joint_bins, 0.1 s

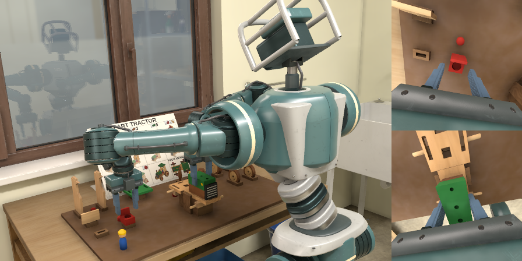R joints 95 -5 -99 96 94 -80 100, 326 113 136, 0 0 -100, 1 -100 0, 49. L joints 99 72 -116 108 87 -72 37, 407 364 78, 0 0 -100, 1 -100 0, 53. Torso joints 353. Base. Camera -710 852 640, 79 -55 -25, -58 -81 -4

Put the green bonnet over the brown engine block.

128 128 128 128 128 128 128 88 123 126 127 126 126 133 128 123 128 128 128 128
